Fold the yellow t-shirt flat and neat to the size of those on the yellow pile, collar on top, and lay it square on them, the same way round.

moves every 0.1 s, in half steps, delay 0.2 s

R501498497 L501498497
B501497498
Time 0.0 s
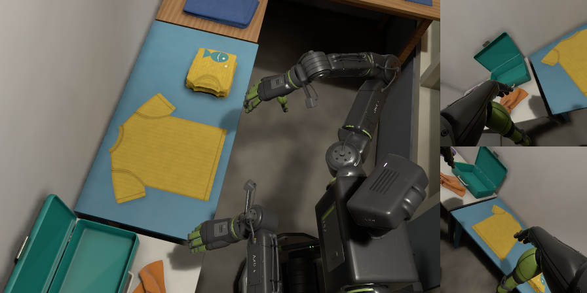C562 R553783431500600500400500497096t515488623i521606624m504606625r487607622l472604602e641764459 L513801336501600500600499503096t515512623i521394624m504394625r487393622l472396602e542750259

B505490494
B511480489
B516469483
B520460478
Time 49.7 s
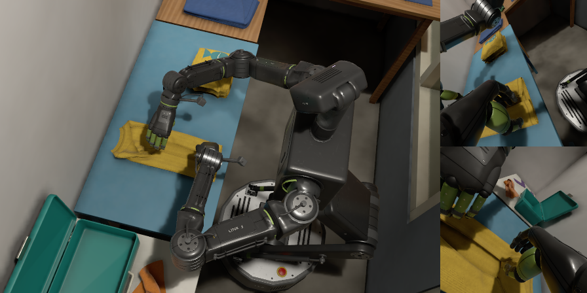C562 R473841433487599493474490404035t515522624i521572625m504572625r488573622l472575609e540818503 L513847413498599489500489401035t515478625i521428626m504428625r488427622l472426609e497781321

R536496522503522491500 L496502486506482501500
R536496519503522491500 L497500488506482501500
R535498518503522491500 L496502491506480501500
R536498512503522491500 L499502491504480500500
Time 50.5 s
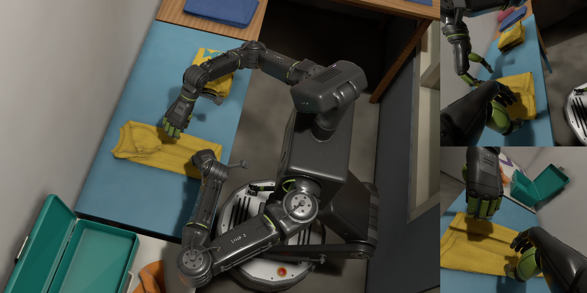C562 R488841442499600500443499418035t515522624i521572625m504572625r488573622l472575609e551817514 L511848408500600497528497404035t515478625i521428626m504428625r488427622l472426609e501786313

R543504501500528500500 L502504499504478500500
R544506498500528500500 L502504499503478498500
R543508496500528500500 L502504499503480498500
R542508495502526499500 L502506499505480497500
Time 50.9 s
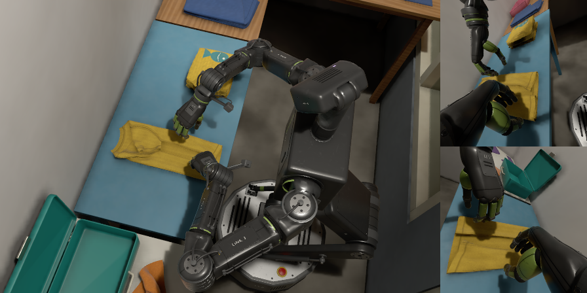C562 R497842443500600500427500432035t515522624i521572625m504572625r488573622l472575609e557819517 L511849408501600501542501409035t515478625i521428626m504428625r488427622l472426609e503790311

R539510494502526499500 L503506501504480495500
R536510493500526500500 L503508501502480496500
R534510494500524500500 L501506502503482498500
R532510494500522500500 L503506501503482498500e498514508
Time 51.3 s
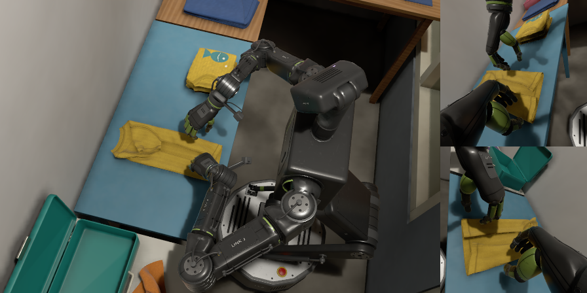C562 R506844442500600500415500448035t515522624i521572625m504572625r488573622l472575609e561822518 L511850408503600504556502417035t515478625i521428626m504428625r488427622l472426609e503794311

R526512493497518499500 L504506502502484499500
R522516490494516499500e512512500 L504508502502486499500
R521516489492514498500e515512497 L504506502503486498500
R518518488492512498500 L504506502503486498500
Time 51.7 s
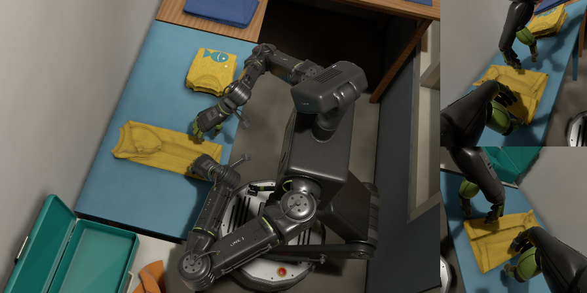C562 R512846441500600498407499463035t515522624i521572625m504572625r488573622l472575609e564826517 L512852408504600507566502425035t515478625i521428626m504428625r488427622l472426609e502798313

R515516486493510500500 L504506502502488499500
R513516487494510502500 L504504502502490499500
R511516488496508500500 L502504503502492499500
R509510492497506499500 L501502502500494500500
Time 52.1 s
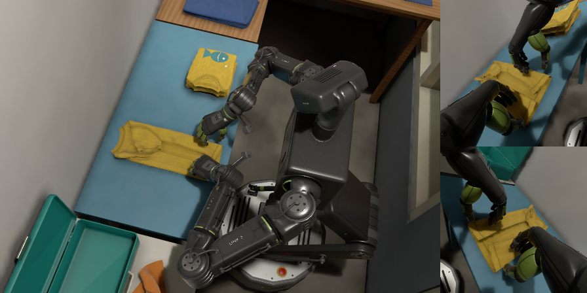C562 R516850438500600492404498472035t515522624i521572625m504572625r488573622l472575609e567829516 L512854409505599509574503432035t515478625i521428626m504428625r488427622l472426609e502801315

hold
hold
hold
hold
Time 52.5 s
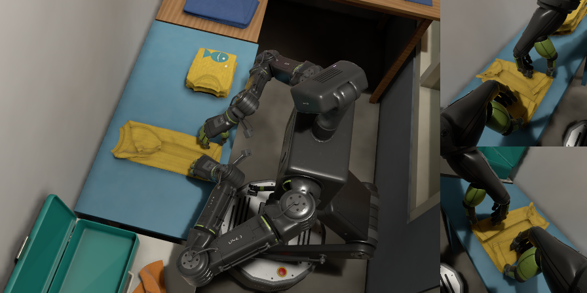C562 R518853436500599490403498477035t515522624i521572625m504572625r488573622l472575609e568832514 L512855409505599510577503436035t515478625i521428626m504428625r488427622l472426609e502802317

R500502500 L502502499
R501506497 L503504498
R501508497 L503506498
R501508497 L504508500
R502510499 L502510499
R503512498 L502510499
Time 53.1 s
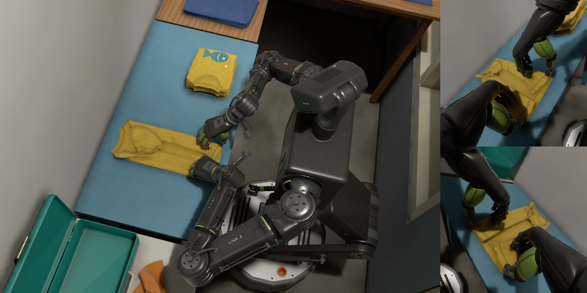C562 R517854436500599490403498477035t515522624i521572625m504572625r488573622l472575609e569832514 L512856409505599509577503436035t515478625i521428626m504428625r488427622l472426609e502804316

R502512499 L502510499
R501510497 L503510498
R502508499 L502508499
R502504499 L502504499
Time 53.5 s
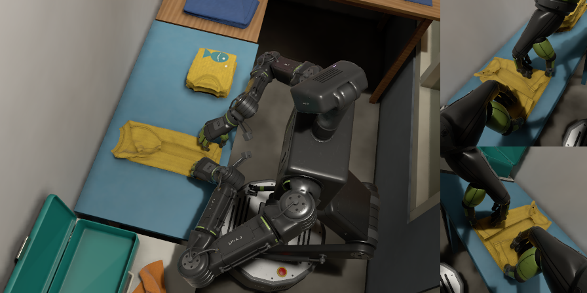C562 R517857435500599490403498477035t515522624i521572625m504572625r488573622l472575609e570833514 L513858409505599510577503436035t515478625i521428626m504428625r488427622l472426609e503805316

R502502499m500501500 L502502499
R502502499 L502502499t500501500
hold
Lt501501500
Rt500505500i500496500m500496500r500495500l500495500 Lt501495500i500506500m500505500r500505500l500506500
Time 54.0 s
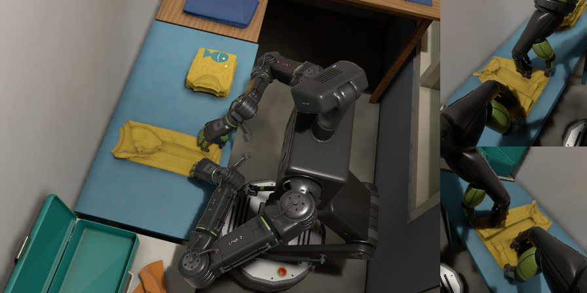C562 R517858435500599490403497477035t515522624i521572625m504572625r488573622l472575609e571833514 L513859409505599510576503436035t515478624i521428626m504428625r488427622l472426609e503806316

R502502499 Lt500495500
R501502497t500505500i500496500m500495500r500495500l500495500 L501502502i500506500m500505500r500505500
Rt500505500i500496500m500496500r500495500l500495500 Lt500495500i500507500m500505500r500505500l501505500
R499502498t500505500i500496500m500496500r500495500l500495500 L501502502i500507500m500505500r500505500l501505500
Rt500505500i500496500m500496500r500495500l500495500 L501502502t500495500i500507499m500505500r500505500l500505500
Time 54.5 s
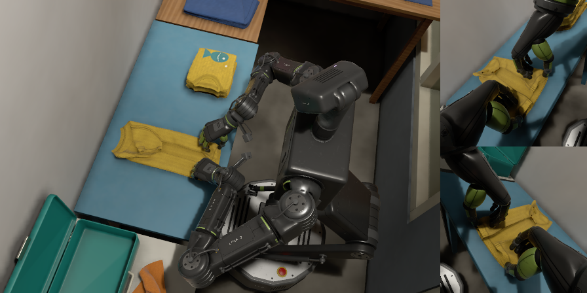C562 R517858435500599490403497477026t515526624i521567625m504567625r488567622l472569609e571834514 L513859409505599510576503436025t515474624i521435626m504433625r488433622l472432609e503806316

R499502498t500505500i500496500m500496500r500495500l501495500 L499504503t500495500i500507499m500505500r500505500l500505500
Rt500505500i500496500m500496500r500495500l501495500 Lt500495500i500506500m500505500r500505500l500505500
Rt500505500i500496500m500496501r500495500l500495500 Lt500495500i500505500m500505500r500505500l500505500
R499502498t500505500i500495500m500496501r500494500l500495500 L501502502t500494500i500506500m500505500r500505500l500505500
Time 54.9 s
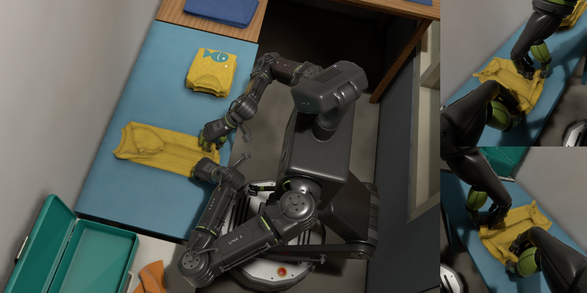C562 R517858435500599490403497477016t515532625i521562625m504562625r488561622l472563609e570834513 L513859410504599510576503436013t515469625i521443625m504439625r488439622l472439609e503806317

Rt500506499i500495500m500496500r500494500l500495500 L499504503t500494500i500506499m500505500r500506500l500505500
Rt500506500i500495500m500495500r500494500l500495500 Lt500493499i500507498m500506499r500506500l500505500e497496502
R500502500t500506500i500494500m500495500r500494500l500495500 Lt500494499m500506499r500506500l500505500
Rt500506500i500494500m500495500r500494500l500495500 L500504500t500497499m500506500r500506500l500505500
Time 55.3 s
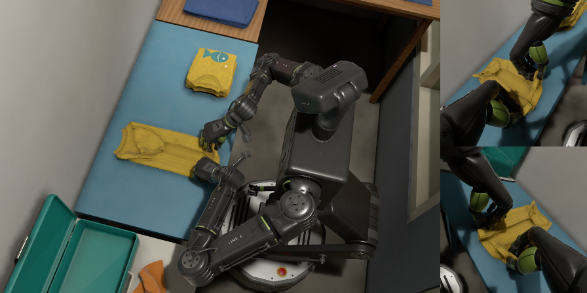C562 R517858434500599490403497477006t515536625i521558626m504558625r488554622l472556609e570834513 L512859410504599510576503436004t515466625i522449626m504444626r488446622l472445609e503806317

R502504499t500507499i500492499m500494500l500495500 Lm500505500
R502504499t500504499i500491498m500494500 Li499503499m500506499
Ri500495498m500496499 L502504499t500488497m500502498
Rt501520493i499489496m500495497 Lt502475491i498509496m501505496
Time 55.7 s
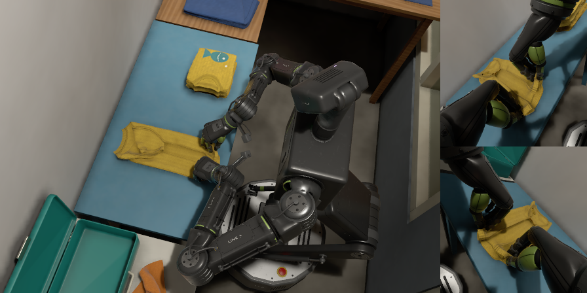C562 R516857434499599490403497477003t515536626i521554627m504554626r487548622l472550610e569834513 L512859410504599510576503436002t515466625i522451625m504449626r487452622l472451609e502805318

Rt503533487i498483493m501493495 Lt504465484i498516492m501508495
Rt504541480i497477490m501490494 Lt504463482i498518491m501509495
hold
Li499519491
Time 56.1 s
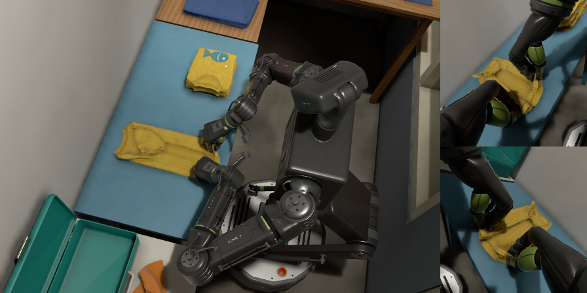C562 R516857434500599490403497477001t515538626i520554627m504553626r487547622l472549609e569834513 L512859410504599510576503435000t515463625i520449626m504450625r487453622l472451609e502805318

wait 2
R500496500 L500496500
R498488501499500498500 L497490499
R497484502 L496486500
R497484502 L496484500
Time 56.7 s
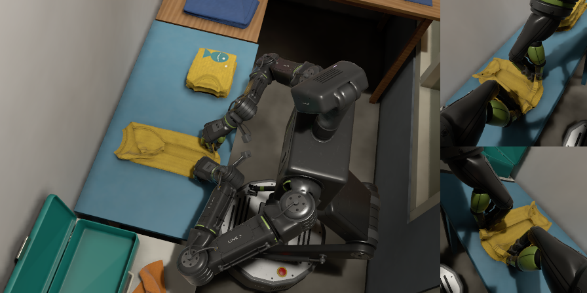C562 R516857434500599490403498477000t516538626i523553627m504554626r487548622l472549609e569834513 L512859410505599510576503436000t515462625i521449626m505449625r488453622l472451609e502805318

R496482500 L496482500499500498500
R494480499 L496478500
R491478501499500498500 L494478502
R489476502 L491478501502500499500
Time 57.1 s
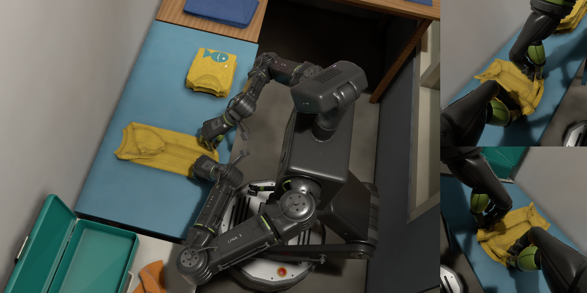C562 R515854435500599489403498477000t516538626i523553627m503554626r487548622l472549609e567833513 L511856411505599509576502436000t515461625i521448626m505449625r488453622l472451609e501803318

R488474503 L488476503501500497500
R486472504499500498500 L486474504
R483472504 L483472506
R482472505501500497500 L480470506499500498500
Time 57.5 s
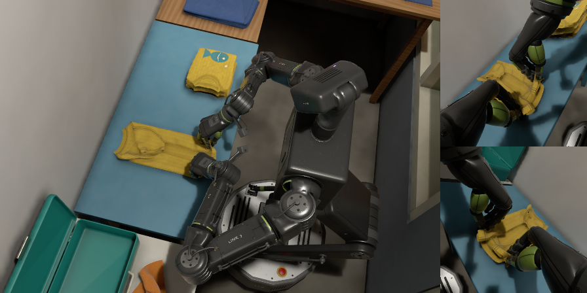C562 R513849435501599489403499477000t516538626i523553627m503554626r487548622l472549609e563831512 L509851411507599510577501436000t515461625i521448626m505449625r488453622l472451609e501800317

R477472505 L477470505
R473470506499500498500 L474472505499500498500e496474500
R469470508499500498500 L471472507e494470499
R468472509499500498500 L469470508501500497500
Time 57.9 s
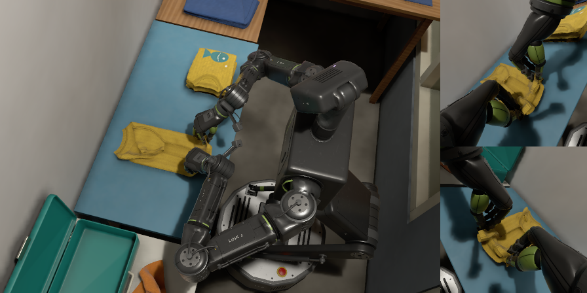C562 R508844436503599489403500477000t516538626i523553626m503554626r487548622l472549609e558828512 L504846412508599509577500436000t515461625i521448626m505449625r488453622l472451609e500795318

R465474508499500498500 L465472508
R462474511499500498500 L460474509499500498500
R460476512500500496500 L459476510498500497500
R457478511 L457478511
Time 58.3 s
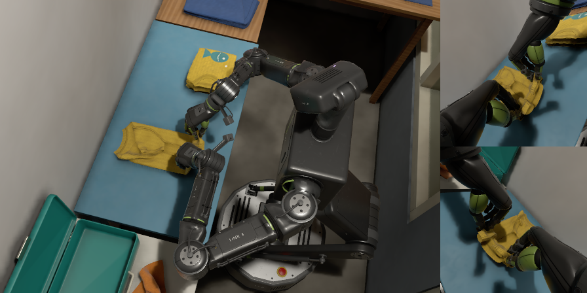C562 R500838438505599488403502477000t516538626i523553626m503554626r487548622l472549609e552824511 L496839414510599509577498436000t515461625i521448626m505449625r488453622l472451609e499789318

R453480512499500498500 L453480512501500497500
R455484512499500498500 L454482510501500497500
R474490507 L473490506
R492494503500500500500
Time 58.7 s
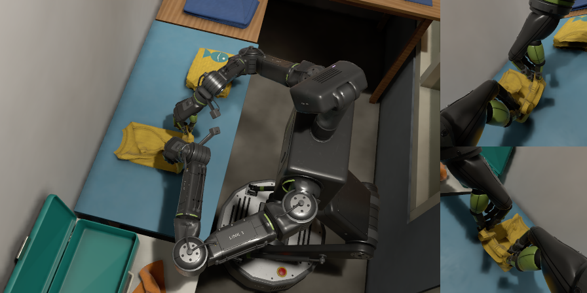C562 R491834440507599488403504477000t516538626i523553626m503554626r487548622l472549609e548821509 L487836416512599508576496436000t515461625i521448626m505449625r488453622l472451609e498787320

hold
Ri496478490
L502498499
hold
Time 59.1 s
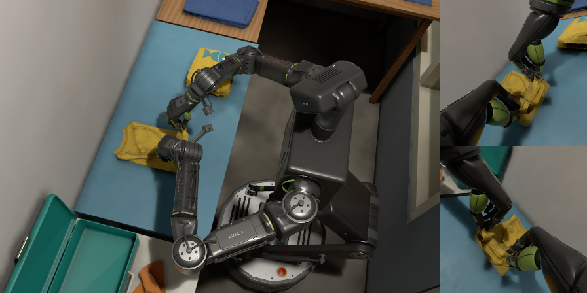C562 R487833441508599488403505476000t515539626i523553626m503554626r487547622l472549609e547820508 L483834417513599508576495436000t515461625i521448626m505449625r488453622l472451609e498786320

R502500499
R502500499 L501498497
hold
hold
hold
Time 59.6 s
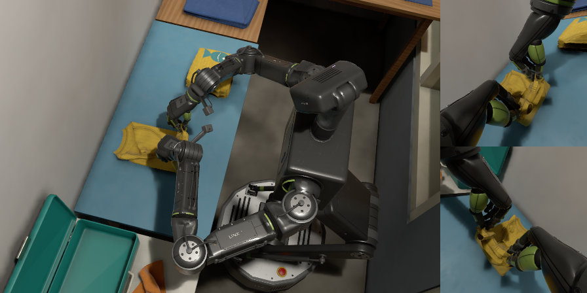C562 R487833441508599488403505476000t515539626i522553626m503554626r487547622l472549609e547820508 L483834417513599508576495436000t515461625i521448626m505449625r488453622l472451609e498786320

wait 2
R480496506499500498500 L480496506499500498500
R457492511500500496500 L457492511498500497500
R447494513 L447492513498500497500e491488520
R448496512499500498500e479482490 L447496513500500496500
R452500514498500497500 L450500511
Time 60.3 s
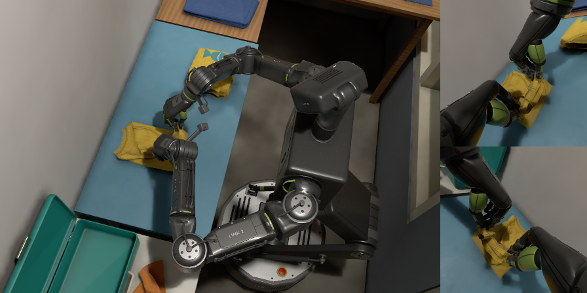C562 R481832443510599488403507476000t515539626i522553626m503554626r487547622l472549609e543818506 L477834418514599507576493436000t515461625i521448626m505449625r488453622l472451609e496785323

R454502513 L453502512499500498500
R455510512501500497500 L454506510499500498500
R455510512501500497500 L454510510501500497500
R459512510 L457514511501500497500
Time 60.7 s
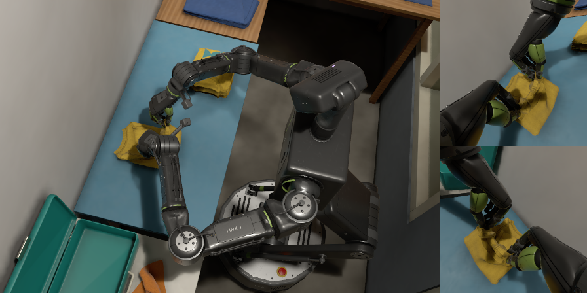C562 R471833445513598487403509476000t515539626i522553626m503554626r487547622l472549609e540816504 L467834421517598506576491436000t515461625i521448626m505449625r488453622l472451609e495785327

R460516509499500498500 L460514512499500498500
R463518509499500498500 L465516508499500498500
R468518509499500498500 L467518507499500498500
R471518507 L468518506499500498500
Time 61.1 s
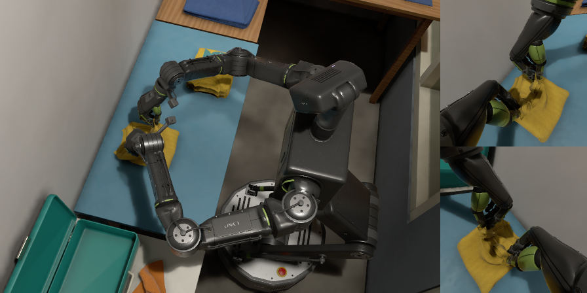C562 R461836447515598487404511476000t515539626i522553626m503554626r487547622l472549609e536814500 L457838423519598506576489436000t515461625i521448626m505449625r488453622l472451609e494787333

R474520507501500497500 L473520506
R477522505 L477522505499500498500
R480522506 L480520506
R484520505500500500500 L482518505
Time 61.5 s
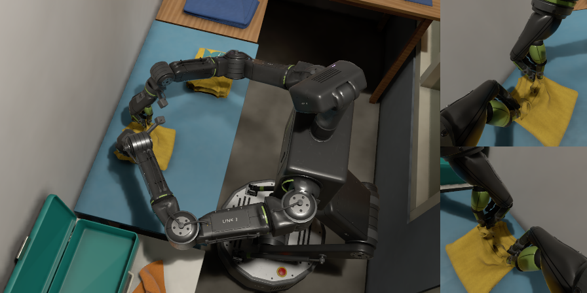C562 R454841449517598486404513476000t515539626i522553626m503554626r487547622l472549609e534814497 L450842425521598505575487435000t515461625i521448626m505449625r488453622l472451609e493790338

R486520504 L485520503500500500500
R489520502499500498500 L488520503
R491518501 L491518504
R492516503 L492516503500498500500
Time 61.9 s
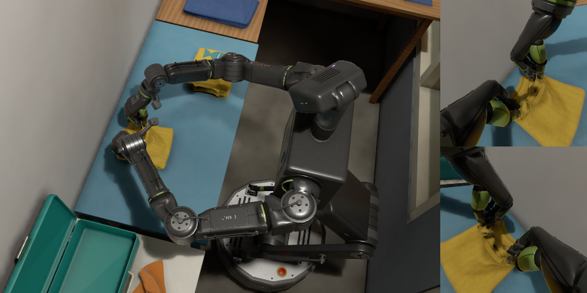C562 R450846450518597486404514476000t515539626i522553626m503554626r487547622l472549609e532814494 L446847425522597504575486435000t515461625i521448626m505449625r488453622l472451609e492793342

R495516503 L494514502
R497514502 L496514500499500498500
R497512499 L497512499
R497510499502500499500 L497510499
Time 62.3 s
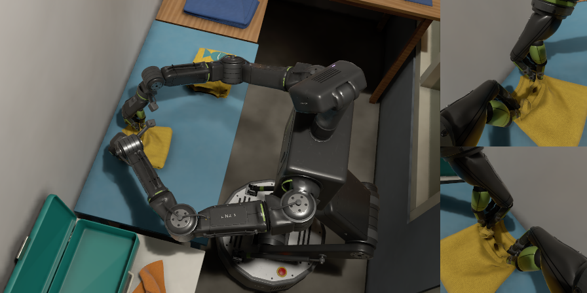C562 R448850451519597486404515476000t515539626i522553626m503554626r488547622l472549609e531815492 L443851426523597504575485436000t515461625i521448626m505449625r488453622l472451609e493795344

R500508500 L498506501e500500507
R500502500500500500500 L500502500e499496506
L502500499
L502498499
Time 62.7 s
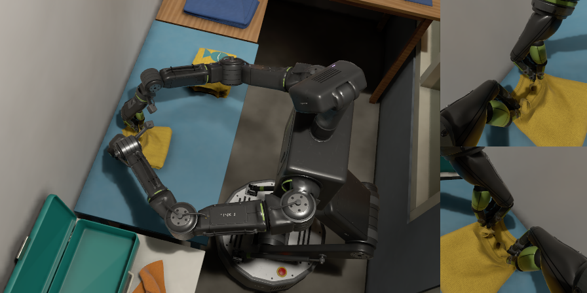C562 R447852451519597486404516476000t515539626i522553626m503554626r488547622l472549609e531815491 L442854426523597504575484436000t515461625i521448626m505449625r488453622l472451609e493796346

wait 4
R504498500 L504498500
R509498499501500502500 L506498498501500502500
R511498498500500504500 L508496497502500503500
R511496498500500504500 L509496496502500506500
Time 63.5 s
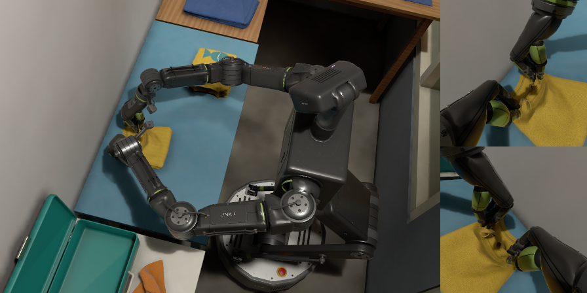C562 R447853451519597486404515476000t515539626i522553626m503554626r488547622l472549609e532816491 L443854426523597504575485436000t515461625i521448626m505449625r488453622l472451609e492795345

R512496497502500506500 L509496496502500506500
R514496496502500506500 L509496499502500506500
R515498497500500504500 L511496498500500504500
R513496499502500506500 L509496496500500504500
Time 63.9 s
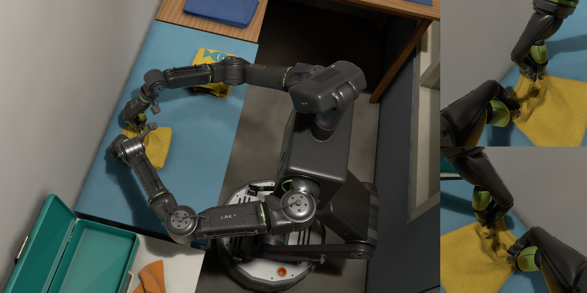C562 R449852450516598487404512476000t515539626i522553626m503554626r488547622l472549609e533817493 L444854426520598505576488436000t515461625i521448626m505449625r488453622l472451609e493795343

R512496497 L509496496502500506500
R512496497502500503500 L509498499502500506500
R511498498502500503500 L508498497
R508498497 L506498498501500502500
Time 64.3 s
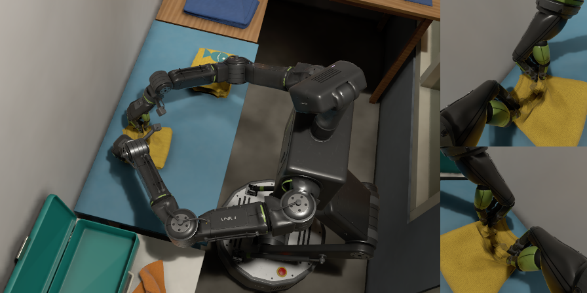C562 R451852450512599488403508476000t515539626i522553627m503554626r488547622l472549609e536819496 L445853426516599506576492435000t515461625i521448626m505449625r488453622l472451609e493795340

R504498500499500503500
hold
R503496501500500500500
R502496499
